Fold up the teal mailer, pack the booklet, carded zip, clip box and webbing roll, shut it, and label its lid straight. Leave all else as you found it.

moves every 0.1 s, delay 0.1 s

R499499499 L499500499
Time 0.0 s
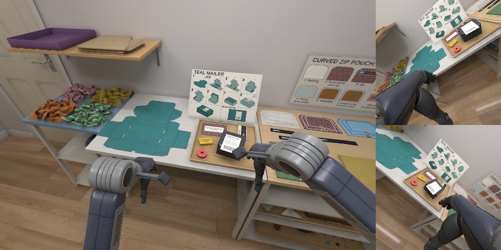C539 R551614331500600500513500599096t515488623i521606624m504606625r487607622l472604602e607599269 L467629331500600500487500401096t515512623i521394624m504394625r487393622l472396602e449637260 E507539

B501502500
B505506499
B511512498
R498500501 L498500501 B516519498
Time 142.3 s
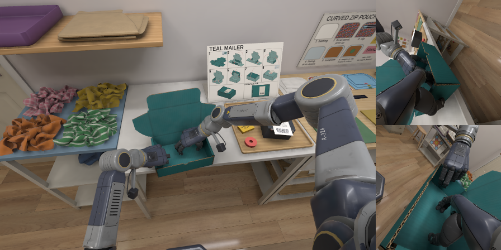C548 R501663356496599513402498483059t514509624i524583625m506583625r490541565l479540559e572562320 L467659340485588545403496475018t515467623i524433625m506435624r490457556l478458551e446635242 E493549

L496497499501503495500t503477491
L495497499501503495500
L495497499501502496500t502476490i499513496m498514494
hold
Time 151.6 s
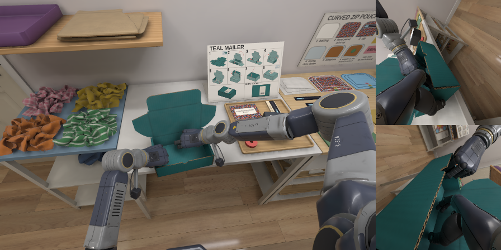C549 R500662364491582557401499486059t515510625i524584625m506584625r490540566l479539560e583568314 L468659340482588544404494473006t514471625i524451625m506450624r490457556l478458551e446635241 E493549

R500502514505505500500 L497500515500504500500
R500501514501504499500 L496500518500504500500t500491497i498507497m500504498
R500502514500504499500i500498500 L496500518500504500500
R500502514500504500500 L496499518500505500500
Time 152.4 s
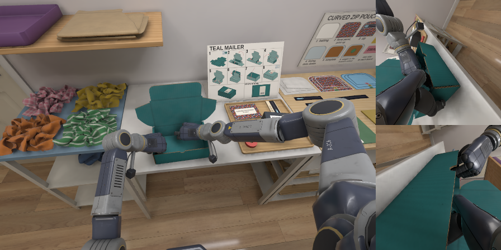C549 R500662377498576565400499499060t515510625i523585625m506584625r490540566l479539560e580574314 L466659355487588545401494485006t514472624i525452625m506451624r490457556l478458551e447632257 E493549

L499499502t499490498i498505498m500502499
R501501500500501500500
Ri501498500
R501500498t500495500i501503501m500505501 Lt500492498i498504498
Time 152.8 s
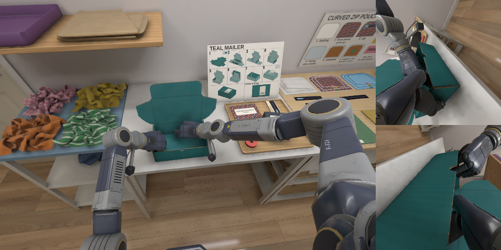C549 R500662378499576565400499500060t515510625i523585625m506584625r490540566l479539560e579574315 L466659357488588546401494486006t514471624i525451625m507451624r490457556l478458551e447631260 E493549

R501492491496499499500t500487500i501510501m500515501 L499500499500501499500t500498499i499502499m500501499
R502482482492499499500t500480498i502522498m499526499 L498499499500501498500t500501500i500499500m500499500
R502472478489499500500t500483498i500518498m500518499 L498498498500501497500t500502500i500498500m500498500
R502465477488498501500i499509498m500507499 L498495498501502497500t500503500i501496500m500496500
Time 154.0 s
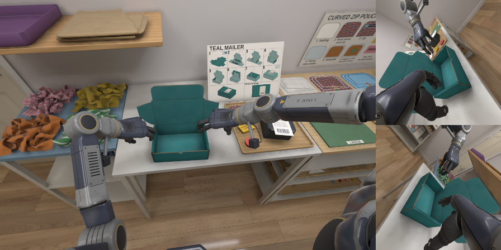C549 R529634358491594533402487512096t515488623i524606624m506607625r490540566l479539560e600542299 L453634349499593536405511469049t515486625i524422626m507422625r490459563l478460557e446629265 E493549

R544478471496507508500 L457484471497488493500r500500502
R539474465497506509500 L455484468499489495500r500500502l501500501
R538472462497506510500 L454485466500490496500
R538473462498506510500 L455486467501491496500
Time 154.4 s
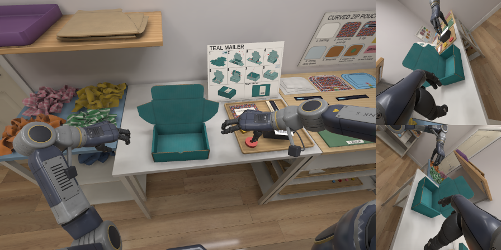C549 R548623344482594529406475523096t515488623i524606624m506607625r490540566l479539560e617543274 L435626336502595532414519452048t515485624i524422626m507422625r490459565l479460559e443630264 E493549

R534476466498505509500 L459487470501491496500
R530478470497504508500 L462488474500492496500l500501500e484498499
R523483477498503506500 L463488476500492497500e473499490
R510492488499502503500 L463488474501492497500e466501480
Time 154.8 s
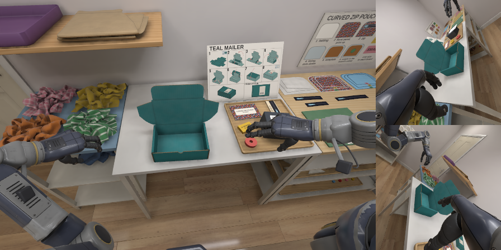C549 R562613330472592528412463531096t515488623i524606624m506607625r490540566l479539560e621541248 L417620324504594534423525441048t515485624i524422626m507422625r490459566l479461559e437630263 E493549

R501498497 L463488473501492496500e465500477
L461487472501492496500e465497476
L458486469501491496500e466494475
R500500499 L455486467500490496500e467492474
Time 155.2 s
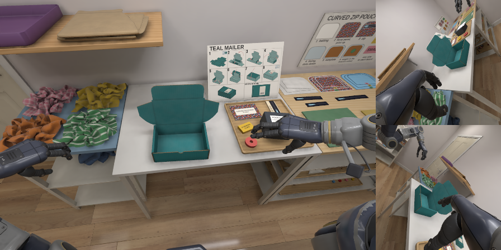C549 R564612329470591528413462532096t515488623i524606624m506607625r490540566l479539560e621541243 L400615313505593536432530433048t515485624i524422626m507422625r490459566l479461559e422630253 E493549

L455486467501490496500e469490474
L470490477501493497500e480493482
L489496491
hold
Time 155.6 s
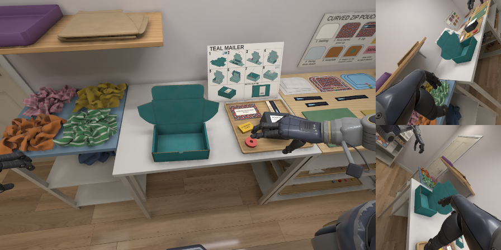C548 R564612329470591528413462532096t515488623i524606624m506607625r490540566l479539560e621541243 L385610302505592538442534425048t515485624i524422626m507422625r490459566l479461559e410626244 E493549

hold
hold
hold
hold
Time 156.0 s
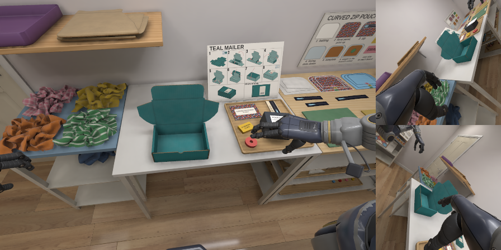C549 R564612329470591528413462532096t515488623i524606624m506607625r490540566l479539560e621540243 L385610302505593537442533425048t515485624i524422626m507422625r490459566l479461559e409626243 E493549

R501498497 L499499497
R501498497 L499498496
hold
R500500498
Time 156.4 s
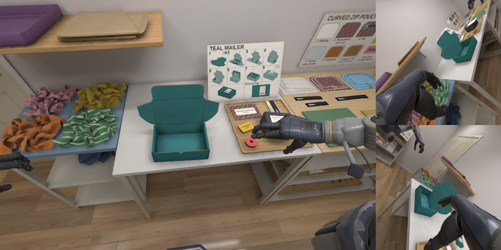C549 R564611328470591528413462532096t515488623i524606624m506607625r490540566l479539560e621540242 L384609301505593537442533425048t515485624i524422626m507422625r490459566l479461559e409626243 E493549

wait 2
R500499500
R498498502502501501500
R496495507504502502500
R494492512507504502500
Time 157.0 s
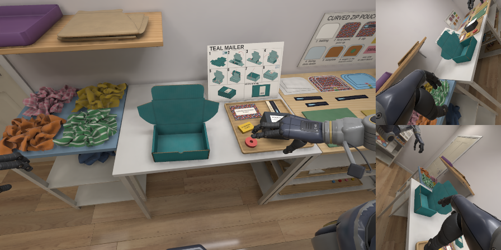C549 R564611329470591529414461532096t515488623i524606624m506607625r490540566l479539560e621541242 L384609301505593537442533425048t515485624i524422626m507422625r490459566l479461559e409626243 E493549

R492490517509506503500e502507501
R491487521511507503500e502507502
R491484524512509503500e502512503
R492482526513512504500e503515500
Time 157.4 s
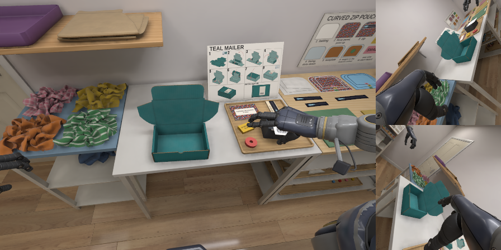C549 R561607337470585543418454534096t515488623i524606624m506607625r490540566l479539560e622544243 L384609301505593537442533425048t515485624i524422626m507422625r490459566l479461559e409626243 E493549

R495481526513514504500e503517500
R498482524511516503500e503520499
R501483522509517502500e502521501
R504487519506518501500e502523501
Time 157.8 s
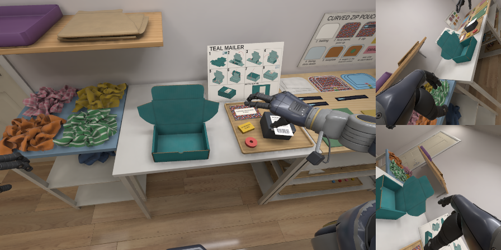C549 R559598350477574563428443541096t515488623i524606624m506607625r490540566l479539560e623551243 L384609301505593537442533425048t515485624i524422626m507422625r490459566l479461559e409626243 E493549

R506492515503519500500e502526502
R508495511500518499500e501525503
R509498507496517499500e499527506
R509503503492516499500e499528507
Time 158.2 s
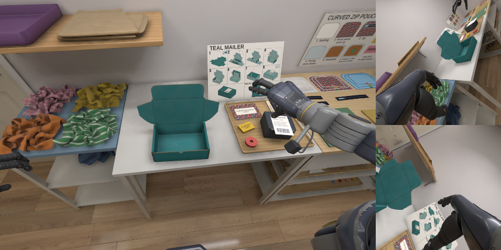C549 R562594358496571570442441556096t515488623i524606624m506607625r490540566l479539560e624561244 L385609301505593537442533425048t515485624i524422626m507422625r490459566l479461559e409626243 E493549

R509506500490514500500e497529509
R507507496488511500500e496530509
R504510491486509500500e494530511
R501512486485506500500e493527511
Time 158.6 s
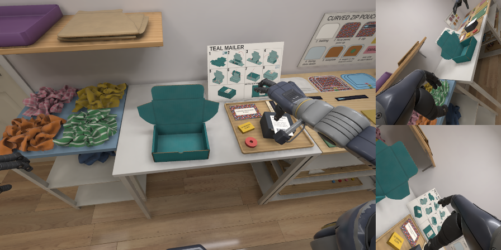C549 R566597358509581558456451575096t515488623i524606624m506607625r490540566l479539560e623574247 L384609301505593537442533425048t515485624i524422626m507422625r490459566l479461559e409626243 E493549

R498513483484503500500e493525510
R496512480483501500500e492523512
R495510480484500501500e491522512
R496508482486499502500e491521510
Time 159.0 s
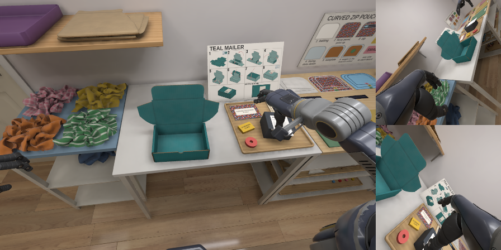C549 R566603350512593536461471587096t515488623i524606624m506607625r490540566l479539560e619585252 L385609301505593537442533425048t515485624i524422626m507422625r490459566l479461559e409626243 E493549

R497505486488499503500e490519512
R499502490490500504500e489517513
R501500494491501504500e491514512
R502499497493502504500e493510511
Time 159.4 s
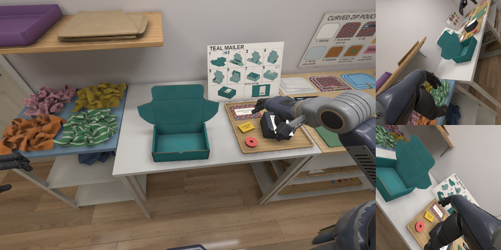C549 R564606343506598518461486591096t515488623i524606624m506607625r490540566l479539560e615595256 L385609301505593537442533425048t515485624i524422626m507422625r490459566l479461559e409626243 E493549

R501499498496502503500e494508507
R501499498498501502500
hold
hold
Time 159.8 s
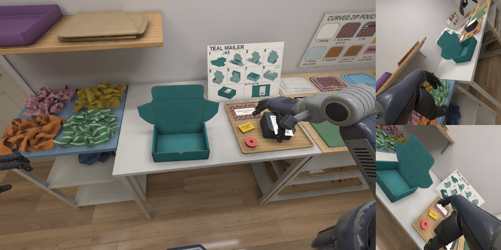C549 R564606342502599510463491593096t515488623i524606624m506607625r490540566l479539560e613598259 L385609301505593537442533425048t515485624i524422626m507422625r490459566l479461559e409626243 E493549

hold
hold
hold
R500500500
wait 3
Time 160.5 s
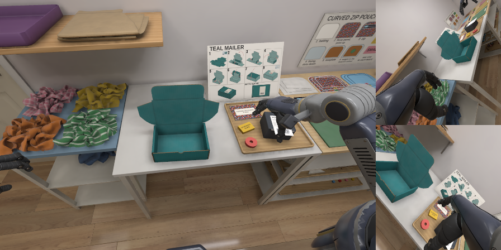C549 R564606342502599510463491593096t515488623i524606624m506607625r490540566l479539560e613598259 L385609301505593537442533425048t515485624i524422626m507422625r490459566l479461559e409626243 E493549

R500503499e499504502 L501503499e499503498
R500510499e499511502 L501510499e499510498
R500517499e500518501 L500517499e500517499
R500523499e499522500 L500523499e501521500
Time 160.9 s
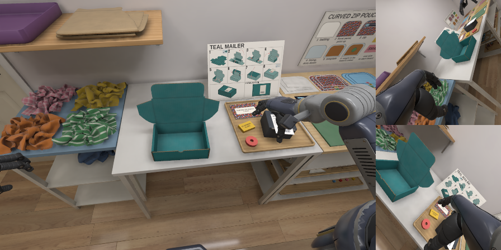C549 R564606342502599510463491593096t515488623i524606624m506607625r490540566l479539560e612598259 L385610301505593537442533425048t515485624i524422626m507422625r490459566l479461559e409625243 E493549

R501526499e498525499 L500526499e503523499
R501522499e499522500 L500522499e501521500
R500520499e500520501 L500520499e500520500
R500518498e500519502 L500518499e499519501
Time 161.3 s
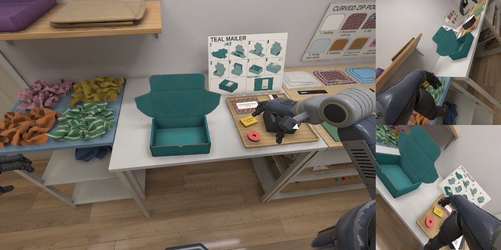C549 R564608342502599510463491593096t515488623i524606624m506607625r490540566l479539560e612599259 L385611301505593537442533425048t515485624i524422626m507422625r490459566l479461559e410626242 E493549

R500513498e502516504 L500513499e496518501
R500505499 L500505499e495510501
hold
L500500499
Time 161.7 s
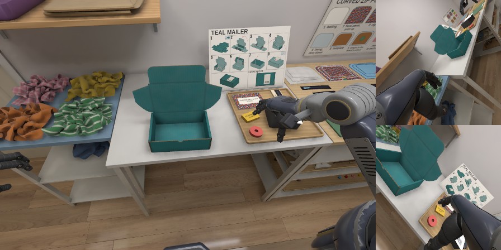C549 R564605342502599510464491593096t515488623i524606624m506607625r490540566l479539560e612598259 L385609301505593537442533425048t515485624i524422626m507422625r490459566l479461559e409626242 E493549

hold
hold
hold
B504494500
R500500499 B510485500
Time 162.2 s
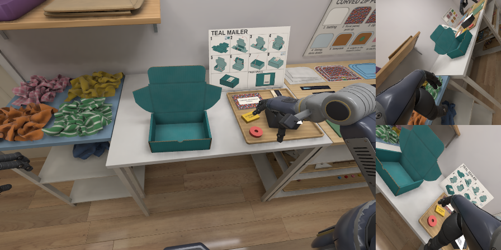C549 R564606342502599510463491593096t515488623i524606624m506607625r490540566l479539560e612598260 L385609301505593537442533425048t515485624i524422626m507422625r490459566l479461559e409626243 E493549

B517475500
B523466499
B528457499
B532452500
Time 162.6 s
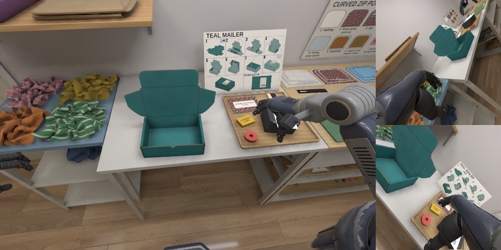C548 R565606343502599511463491593096t515488623i524606624m506607625r490540566l479539560e613599260 L385609302505592538442534425048t515485624i524422626m507422625r490459566l479461559e410626244 E493549

B534450500
B534449500
B533450500
B531453499
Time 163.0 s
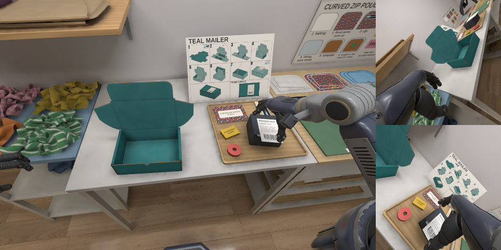C549 R564606342502599510464491593096t515488623i524606624m506607625r490540566l479539560e612598259 L385609301505593537442533425048t515485624i524422626m507422625r490459566l479461559e409626242 E493549

R500499498500500500500 B527459499
B522466500
B516475500
B510485500
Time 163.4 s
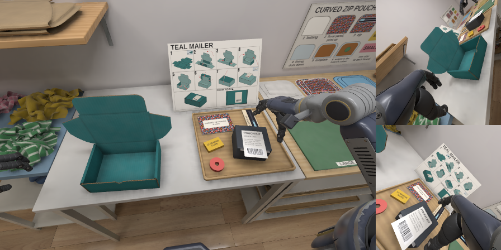C549 R564606342501600510463491593096t515488623i524606624m506607625r490540566l479539560e611598259 L384609301505593537442533425048t515485624i524422626m507422625r490459566l479461559e408626242 E493549

hold
hold
hold
hold
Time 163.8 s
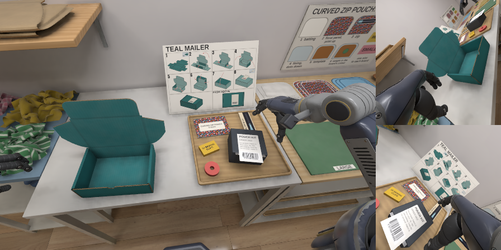C549 R564606342502599510463491593096t515488623i524606624m506607625r490540566l479539560e612598259 L384609301505593537442533425048t515485624i524422626m507422625r490459566l479461559e408626242 E493549

hold
hold
hold
hold
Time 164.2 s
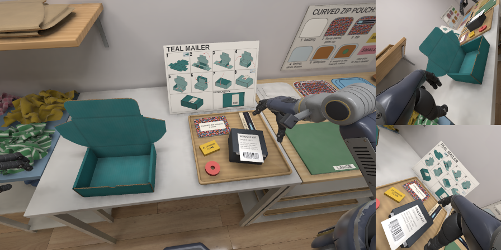C549 R564606342502599510463491593096t515488623i524606624m506607625r490540566l479539560e612598260 L385609301505593537442533425048t515485624i524422626m507422625r490459566l479461559e409626242 E493549

R481507514499503500500
R463515530498506500500
R456517536498507499500
R456517535499508499500
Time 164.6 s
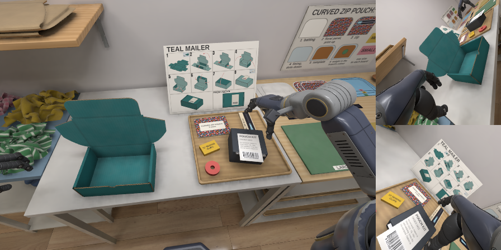C548 R556609349502600508467493594096t515488623i524606624m506607625r490540566l479539560e610598270 L385609301505593538442533425048t515485624i524422626m507422625r490459566l479461559e409626243 E493549

R456517534499508499500e474494548
R456516534499508499500e470492547
R456516534499507499500e465493544
R460516532499507500500e464495537
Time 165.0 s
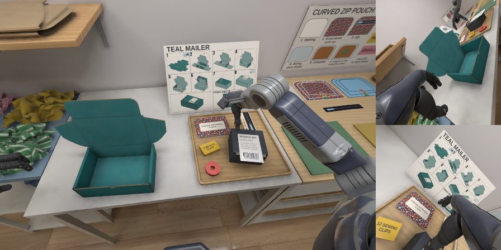C549 R537617365504600505479496598096t515488623i524606624m506607625r490540566l479539560e599595291 L385609301505593537442533425048t515485624i524422626m507422625r490459566l479461559e409626242 E493549

R475509520
hold
hold
hold
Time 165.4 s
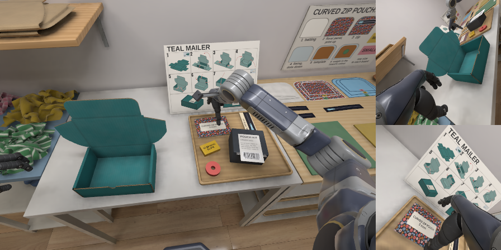C549 R526621374505600503485498599096t515488623i524606624m506607625r490540566l479539560e590593301 L385609301505593537442533425048t515485624i524422626m507422625r490459566l479461559e409626242 E493549

hold
hold
R500501500
hold
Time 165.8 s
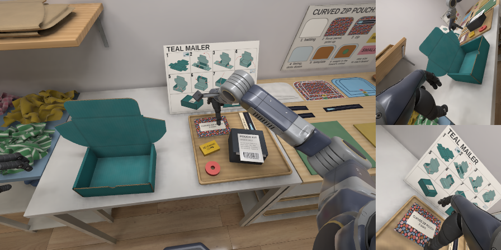C549 R526621374505600503485497599096t515488623i524606624m506607625r490540566l479539560e589594301 L385609301505593537442533425048t515485624i524422626m507422625r490459566l479461559e409626242 E493549

hold
R501499500
hold
hold
